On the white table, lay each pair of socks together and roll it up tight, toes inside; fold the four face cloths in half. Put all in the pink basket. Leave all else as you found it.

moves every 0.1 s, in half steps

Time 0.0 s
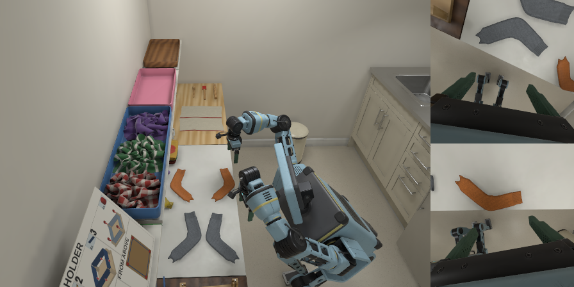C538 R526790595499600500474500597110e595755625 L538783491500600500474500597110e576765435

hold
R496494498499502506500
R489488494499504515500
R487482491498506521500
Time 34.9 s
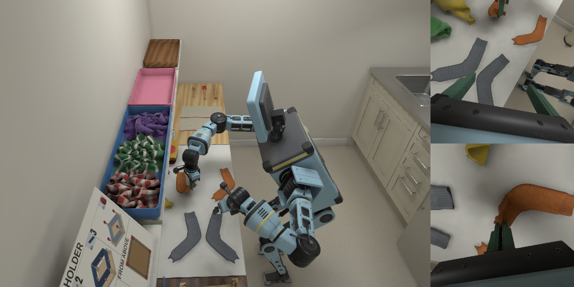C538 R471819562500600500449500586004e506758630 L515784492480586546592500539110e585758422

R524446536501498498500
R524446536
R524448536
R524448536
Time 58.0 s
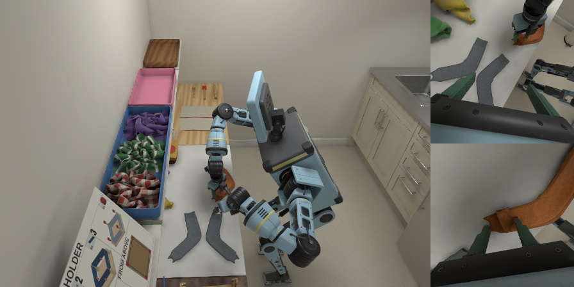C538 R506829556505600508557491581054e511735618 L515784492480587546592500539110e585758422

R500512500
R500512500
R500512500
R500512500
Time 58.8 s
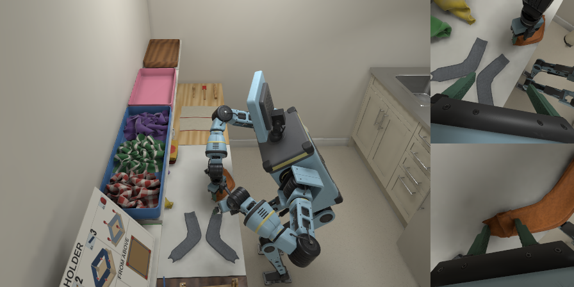C538 R506834556505600507557491582053e511737617 L515784492480587546592500539110e585758422

hold
hold
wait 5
R500502500
R500504500
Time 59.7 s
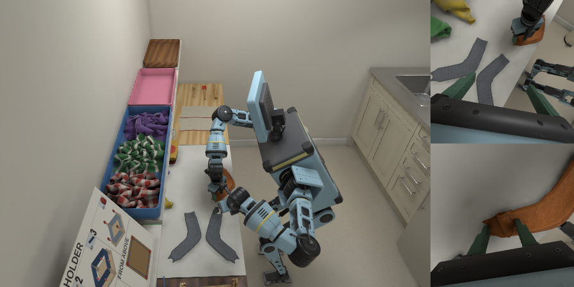C538 R506834556505600507557491582054e511737617 L515784492480587546592500539110e585758422

R500504500500500500492
hold
R500504500500500500491
hold
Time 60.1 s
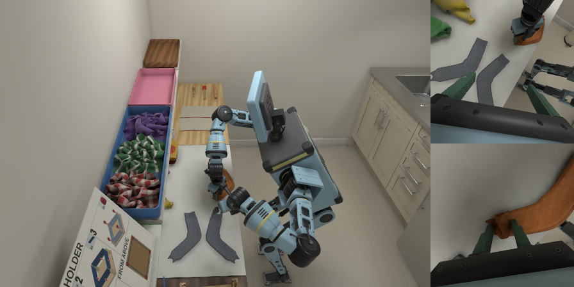C538 R506834556505600507557492582039e511738617 L515784492480587546592500539110e585758422

R500502500500500500493
hold
R500504500500500500493
hold
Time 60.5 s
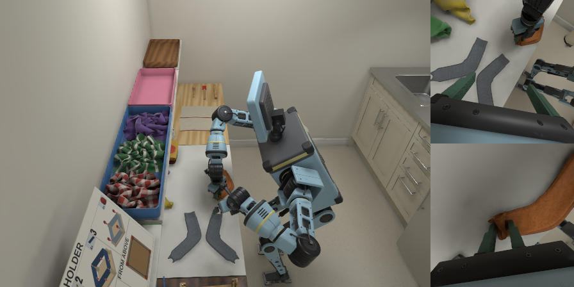C538 R506834556505600507557491582026e511738617 L515784492480587546592500539110e585758422

R500504500500500500493
hold
R500504500500500500493
hold
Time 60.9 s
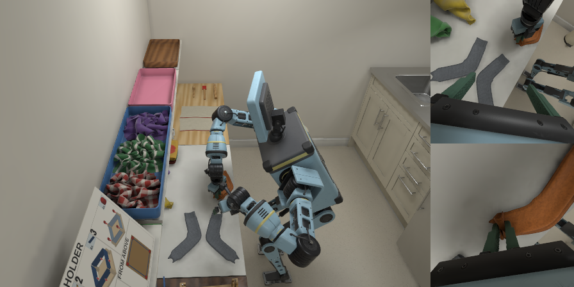C538 R506834556505600508557491581013e511738617 L515784492480587546592500539110e585758422

R498504499500500500495
hold
hold
hold
hold
R500502500
hold
R500504500
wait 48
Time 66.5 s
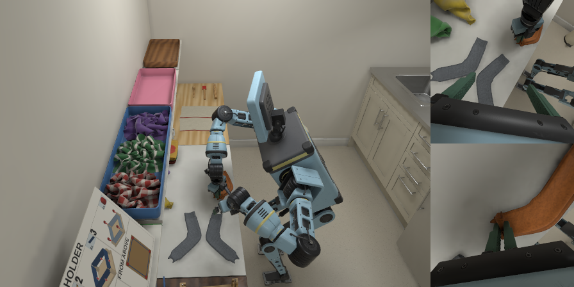C538 R506834556505600508557491581008e511738617 L515784492480587546592500539110e585758422

R498498499494500503500
R496496498487502507500
R496490498483502511500
R498486499478500515500
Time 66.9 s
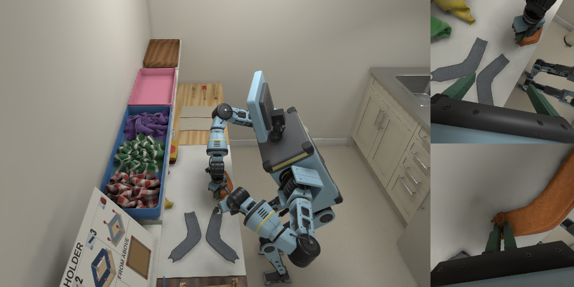C538 R506833556500600500558500581008e511735621 L515784492480587546592500539110e585758422

R499484497477500517500e504478539
R498484499477502517500e500492546
R498486499477502517500e501496541
R500490500475500516500e501500541
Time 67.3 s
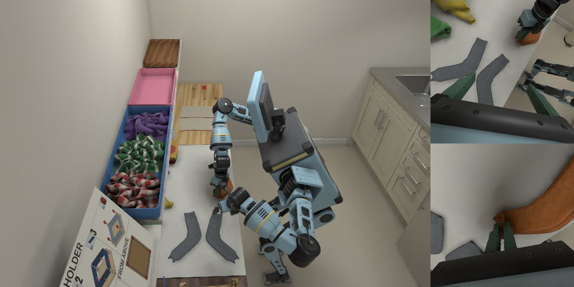C538 R506829556487598482557522579008e511732630 L515784492480587546592500539110e585758422

R501490503477500517500e497512548
R503492504478500515500e493528555
R501492503477500517500e491542563
R500494504477500517500e492558562
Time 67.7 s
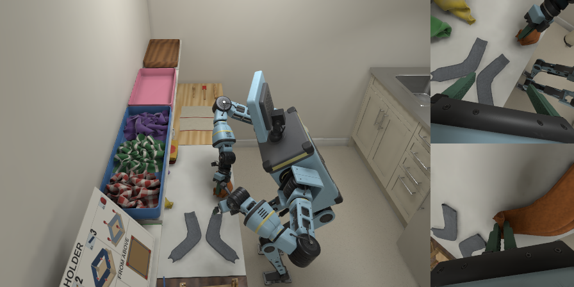C538 R506827556476591466553542574008e510738641 L515784492480586546592500539110e585758422

R502496505477500517500e495568561
R503498506477500517500e498576563 Le498500499
R503500506477500517500e504586561
R502502508477500517500e510586562
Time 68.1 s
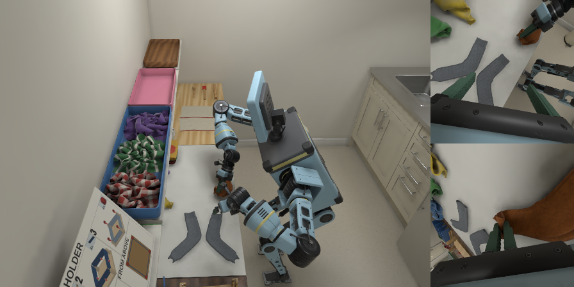C538 R507827557466580451546560565008e510754655 L515784492480586546592500539110e585758422

R504504509477500517500e517590561
R504504509477502517500e524594556
R506506510480502516500e530592550
R506508510482500513500e534582546
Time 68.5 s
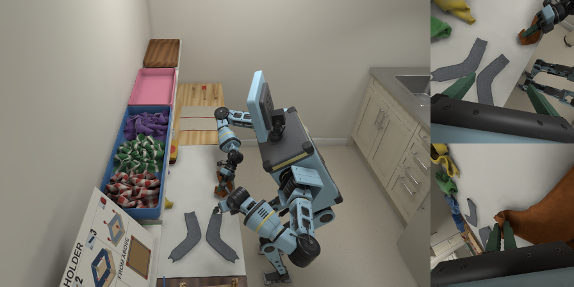C538 R508827559457566438538575554008e514773666 L515784492480586546592500539110e585758422

R506508510485500510500e533564536
R503508506492500507500e523544524
R503504504495500504500
hold
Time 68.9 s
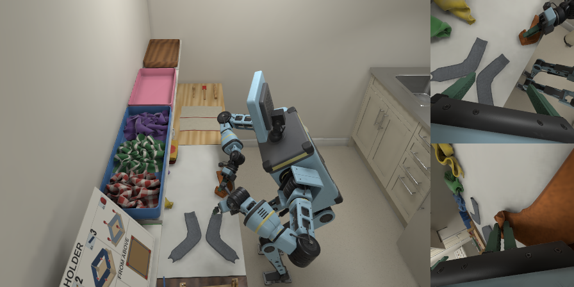C538 R509829561454559434534581548008e520783672 L515784492480587546592500539110e585758422

R500500500
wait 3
R501496498500500500503
R500492500502500501513e502504501
R504492505e507510508
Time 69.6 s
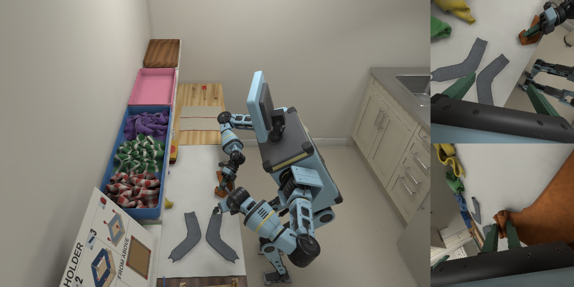C538 R509828560453559434534581548021e520783672 L515784492480587546592500539110e585758422

R510492512e513510514
R510490515501500498500e512504516
R511490517504500497506e510500515
R510490515507500495500e502494508
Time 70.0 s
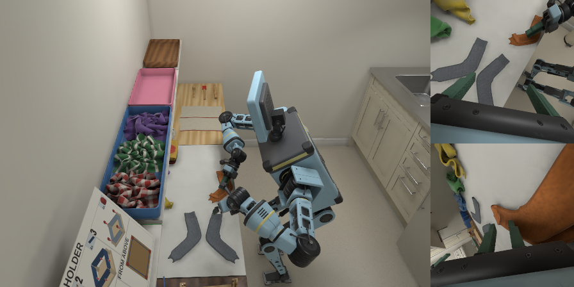C538 R511826564454560435535580549027e522785675 L515784492480587546592500539110e585758422

R508486511511500492506e496488500
R505484507518500487500e484480487
R503484504523500483507e476472473
R503486499527498480500e469460465
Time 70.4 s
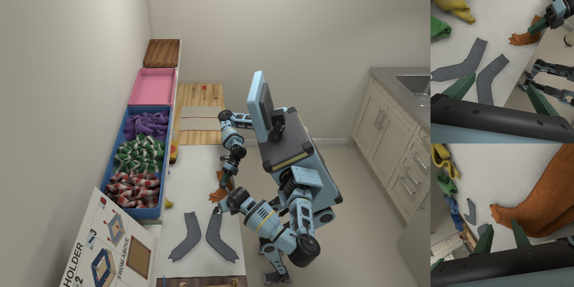C538 R512823565460572443541570558040e519781673 L515784492480587546592500539110e585758422

R499488497527498478503e467452455
R498492495527500478500e466452453
R497496494527500478504
R495498493529500479500
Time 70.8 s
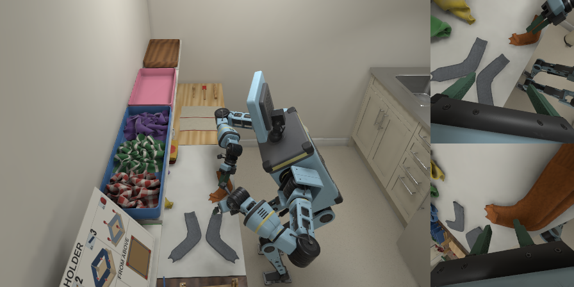C538 R512821565472587460550549571047e513771663 L515784492480587546592500539110e585758422

R494502490528500481503
R494504490527500480500
R494502490527500478503
R494500490527498478500
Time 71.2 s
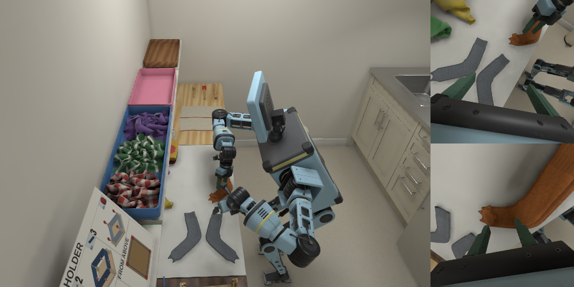C538 R511822563486597480556525579053e508766651 L515784492480587546592500539110e585758422

R494502490527498480504
R493502492527500480500
R495500493527500480500e493486442
R497500494522500485500e495488450
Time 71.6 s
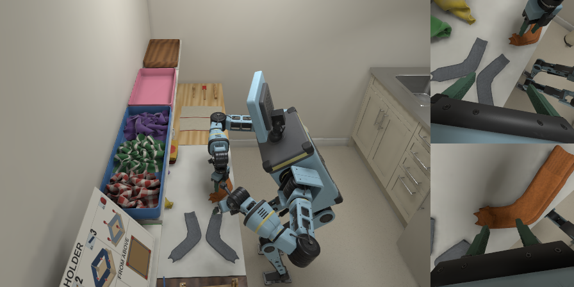C538 R509822561501600500558499582057e506763638 L515784492480587546592500539110e585758422

R497500494515500490500
hold
hold
R500500500500500500500
